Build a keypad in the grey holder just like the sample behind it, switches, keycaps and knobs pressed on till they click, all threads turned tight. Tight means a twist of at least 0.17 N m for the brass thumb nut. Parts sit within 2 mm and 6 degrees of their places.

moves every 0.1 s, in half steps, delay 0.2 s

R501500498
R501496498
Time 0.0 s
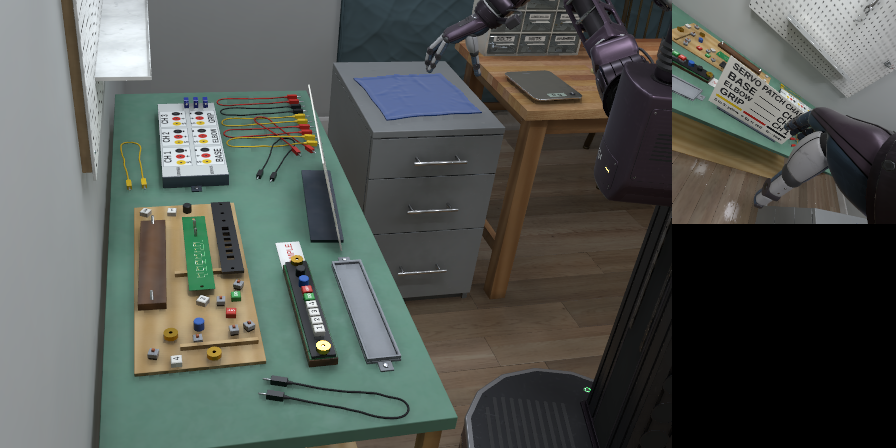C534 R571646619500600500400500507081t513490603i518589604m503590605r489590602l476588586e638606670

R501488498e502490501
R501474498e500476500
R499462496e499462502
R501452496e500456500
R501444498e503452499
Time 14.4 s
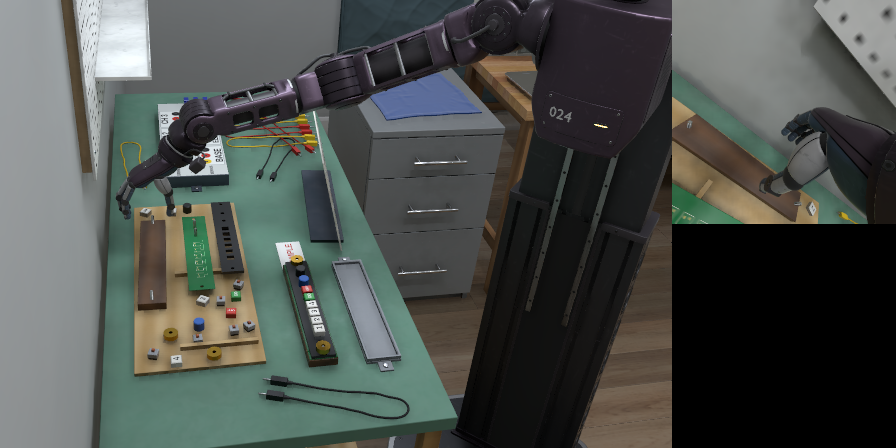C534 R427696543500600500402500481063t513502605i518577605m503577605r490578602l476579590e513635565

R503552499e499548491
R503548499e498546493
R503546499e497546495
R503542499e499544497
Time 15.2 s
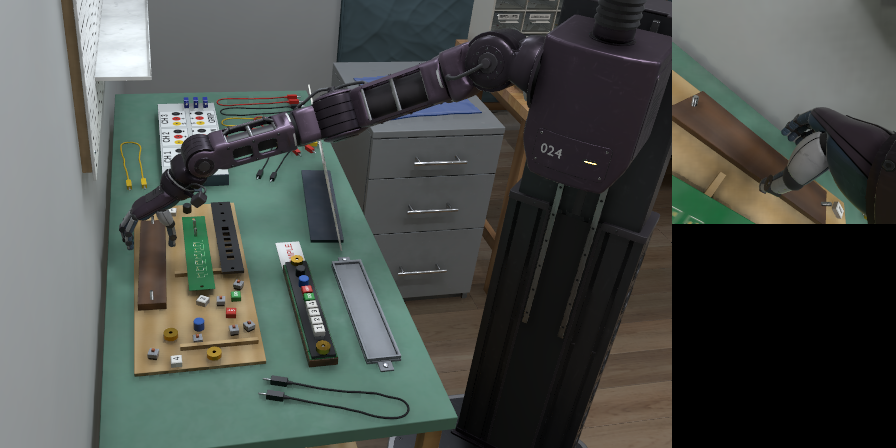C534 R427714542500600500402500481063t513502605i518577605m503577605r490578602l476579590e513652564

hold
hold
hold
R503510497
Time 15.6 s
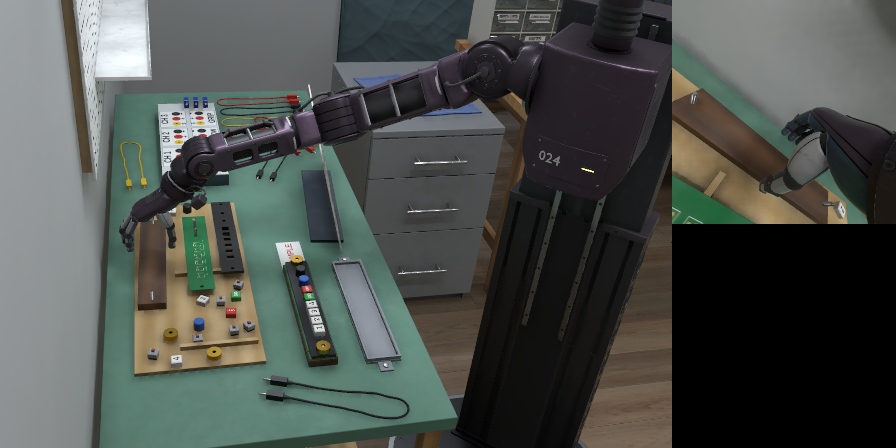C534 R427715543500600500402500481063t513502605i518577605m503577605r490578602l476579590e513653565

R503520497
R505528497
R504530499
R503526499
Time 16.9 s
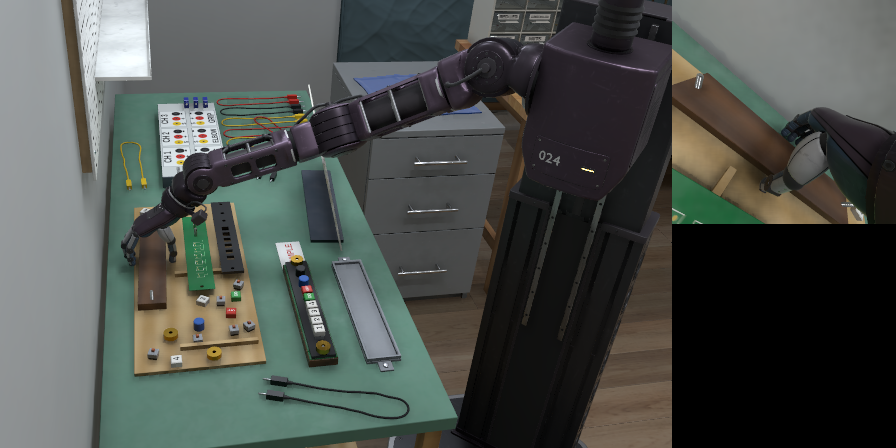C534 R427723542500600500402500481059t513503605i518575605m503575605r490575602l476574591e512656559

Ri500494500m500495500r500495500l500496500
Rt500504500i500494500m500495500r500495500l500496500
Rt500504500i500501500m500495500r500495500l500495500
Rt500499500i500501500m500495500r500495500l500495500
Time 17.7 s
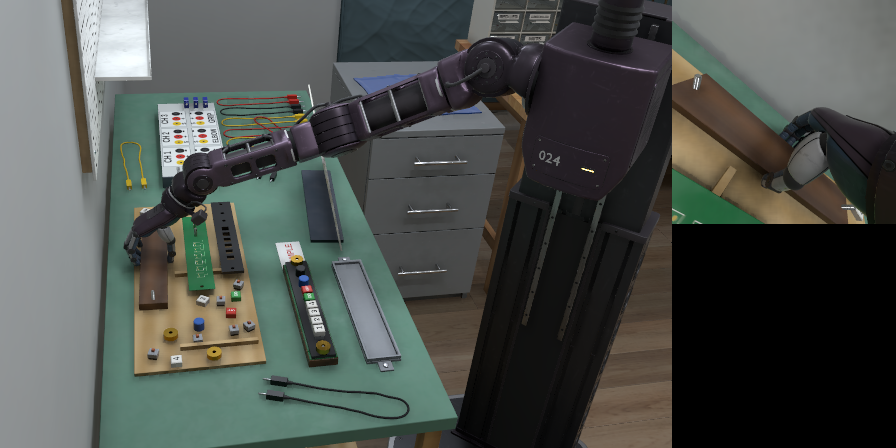C534 R427723542500600500402500480048t513507605i518567605m503567606r490566603l476562592e512656559

Rt502532492i499483497m500490498l500498500
Ri499482496
hold
hold
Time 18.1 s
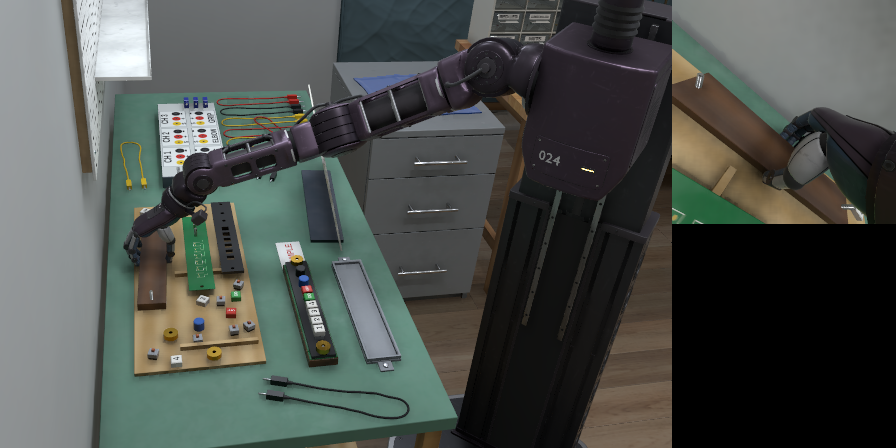C534 R427723542500600500402500480044t513510605i518566605m503567605r489567602l476563592e512656559

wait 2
R504488499e499488497
R504472499e499472497
R503454499e497456497
R503442499e499452504
R504436499e501452511
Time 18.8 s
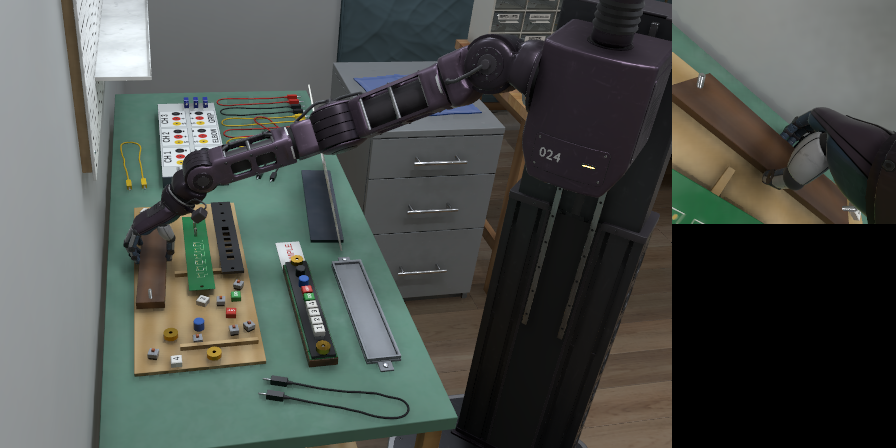C534 R427720543500600500402500480044t514510605i517566605m503566605r489566602l476561592e512653559

R504442499t500531492e500452506
R504450499e499452497
R503458499e496454488
R503472499e496466486
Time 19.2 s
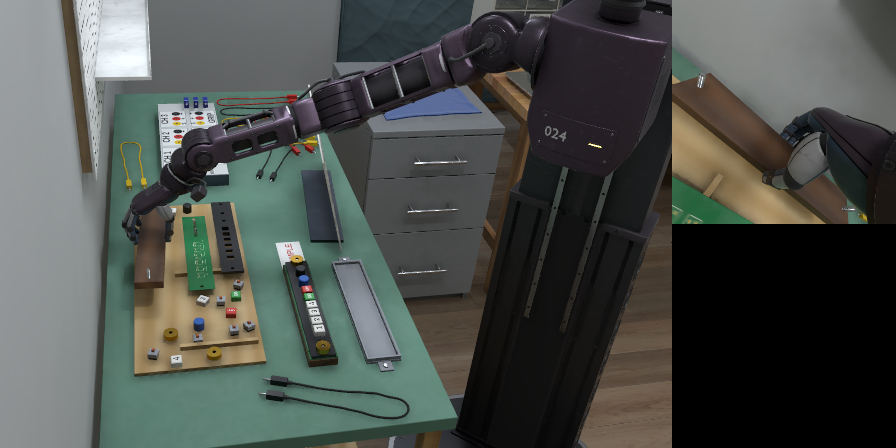C534 R428709542500600500402500481044t514510605i517566605m503566605r489566602l476561592e513644561

hold
hold
hold
hold
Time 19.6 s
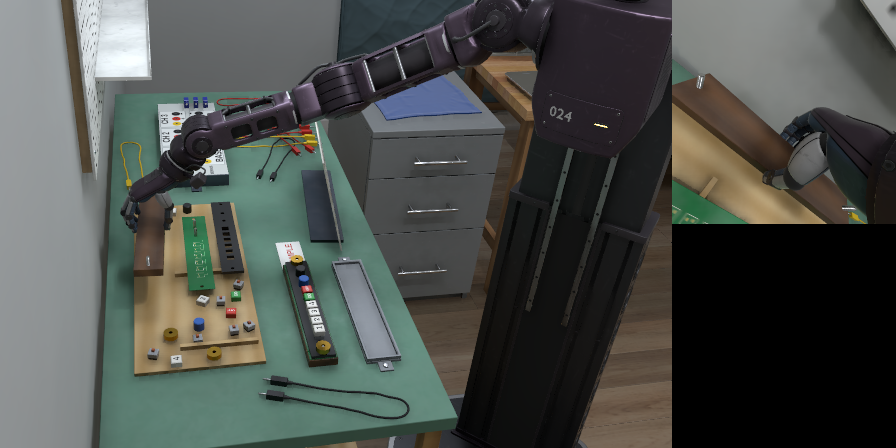C534 R427704542500600500402500481044t513510605i517566605m503566605r489566602l476561592e512637559

hold
R528498492
R556500485
R592502476
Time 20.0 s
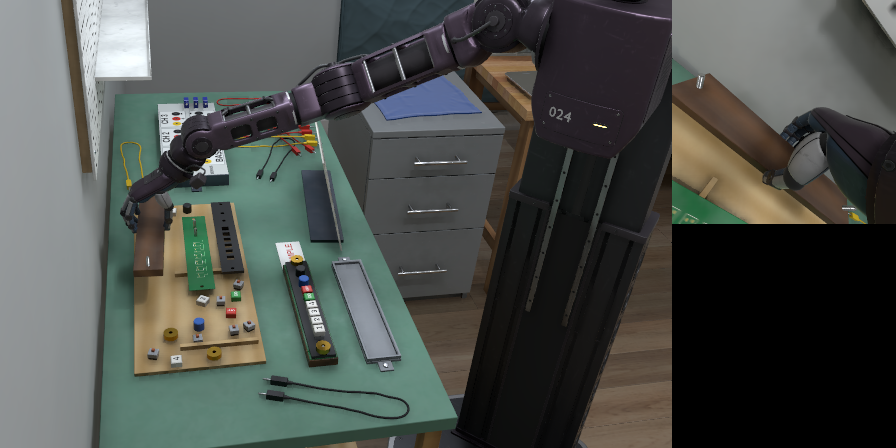C534 R427704542500600500402500481044t513510605i517566605m503566605r489566602l476561592e512637559

R613502470t499531492
R628504464
R628504464
R625504466
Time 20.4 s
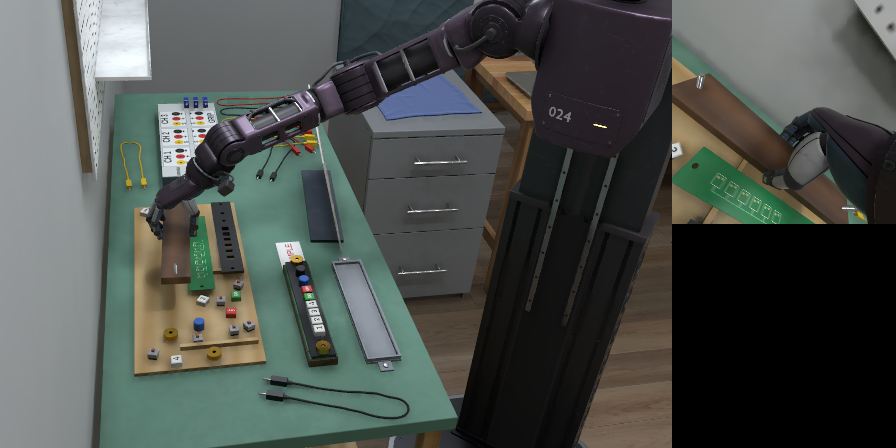C534 R443705539499600500402500480044t513510605i517566605m503566606r489566602l476561592e522641575

R623506465
R623506465501498498500
R626508464
R626508464
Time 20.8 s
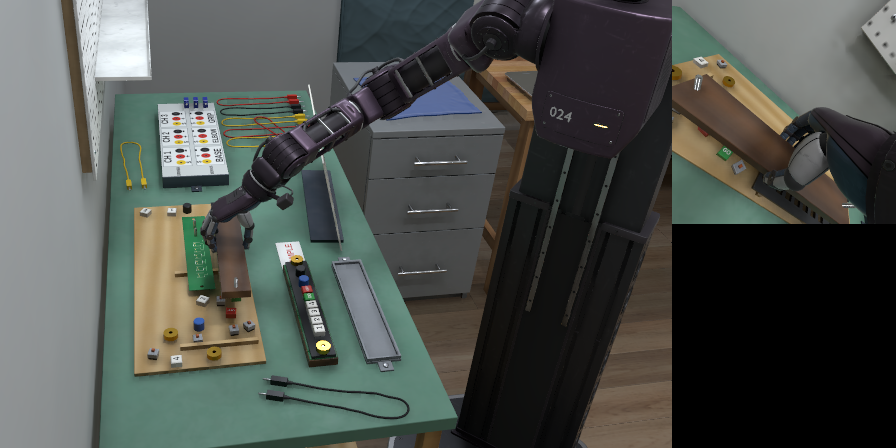C534 R468706532499600500402499481044t511509604i517566605m503566606r489567602l476561592e538647585

R626506464
R625506466
R625506466
R625506474500498500500t502531493e586512501
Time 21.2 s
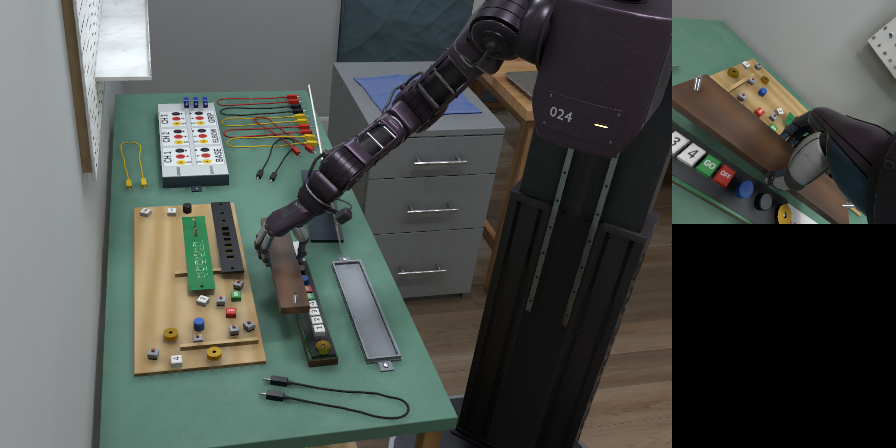C534 R494707526500600501402500480044t511509604i517566605m503566606r489567602l476561592e554654587

R620508483e584502507
R595528493501496498500e570500504
R558548498e549502497
R527552501e525504494
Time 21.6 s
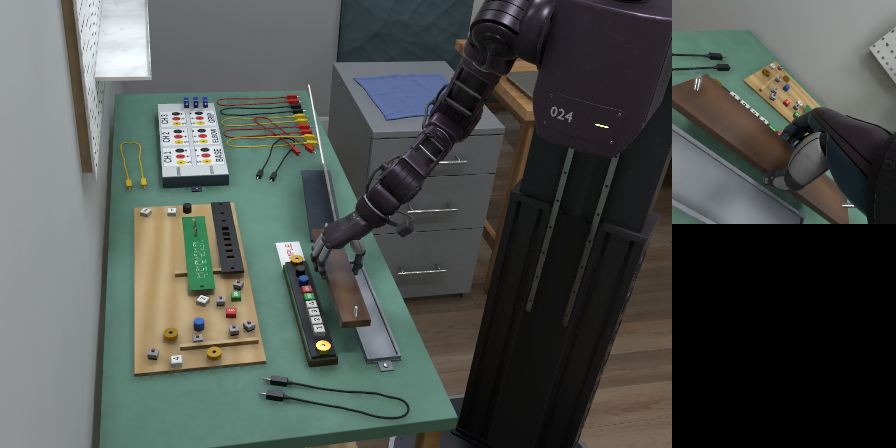C534 R519708521499600500402499479044t512509604i517566605m503566606r489567602l476561592e573657587

R507538498
R501520498
hold
R501500498
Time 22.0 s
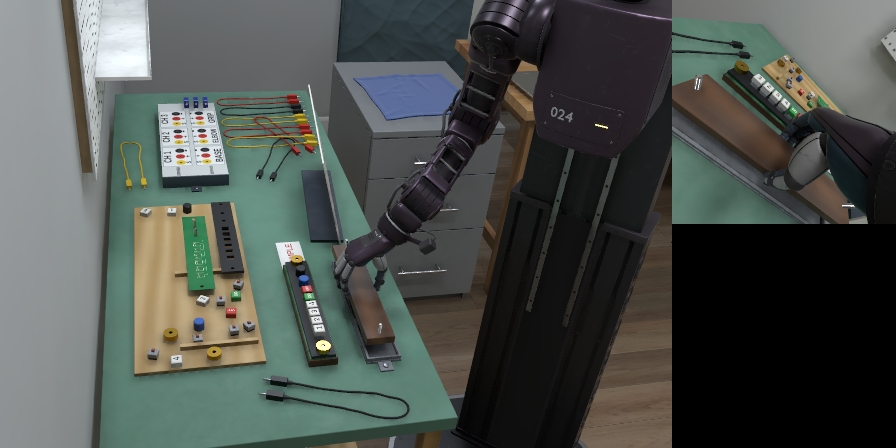C534 R527717522500600501402500478044t512509604i517566605m503566606r489567602l476561592e579658586

hold
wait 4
Rt503532492m501490497
R499500497
hold
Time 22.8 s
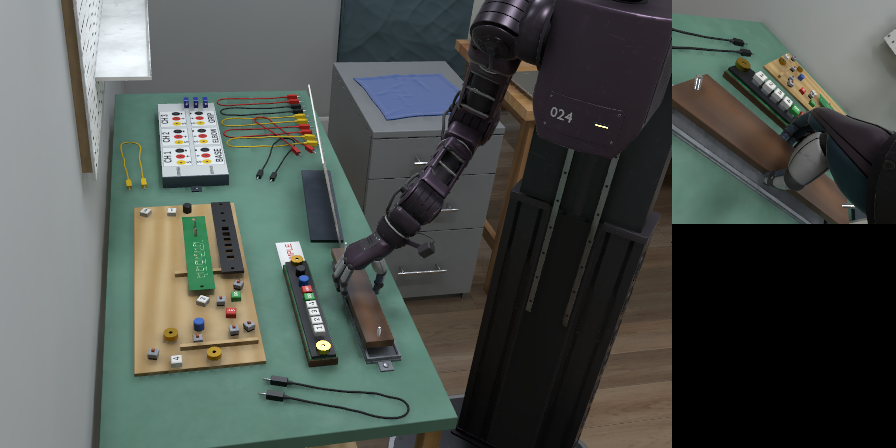C534 R527718522500600501402500478044t512509604i517566605m503566606r489567602l476561592e579658586

hold
hold
R506502494497500501500
R509506490
